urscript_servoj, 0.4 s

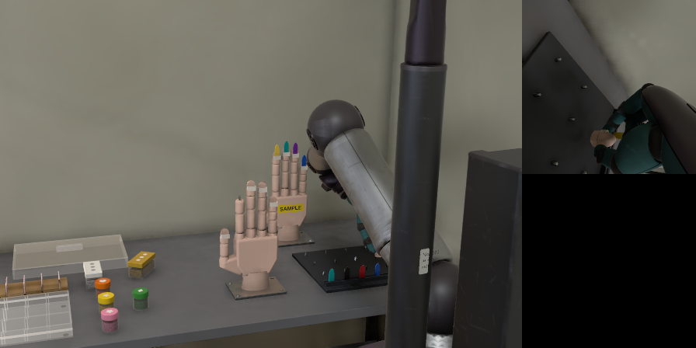R joints -6 52 -33 68 -14 91 80, 504 -194 47, -48 15 -87, -31 -95 0, 5, tips 15 32 124, 16 60 125, 7 44 65, -10 41 57, -21 40 52. Torso joints 538. Camera -708 657 616, 88 -40 -27, -42 -91 1
servoj([-0.1117, 0.9058, -0.5717, 1.1886, -0.2374, 1.5855, 1.3878])
rq_move(242)
set_thumb([0.015, 0.032, 0.124])
set_index([0.016, 0.060, 0.125])
set_middle([0.007, 0.044, 0.065])
set_ring([-0.010, 0.041, 0.057])
set_little([-0.021, 0.040, 0.052])
set_torso([0.538])

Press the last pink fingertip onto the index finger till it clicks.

servoj([-0.0927, 0.9865, -0.5591, 1.0887, -0.1820, 1.6537, 1.4459])
rq_move(255)
set_thumb([0.016, 0.040, 0.122])
set_index([0.016, 0.053, 0.123])
set_middle([0.007, 0.045, 0.063])
set_ring([-0.010, 0.043, 0.056])
set_little([-0.021, 0.042, 0.051])
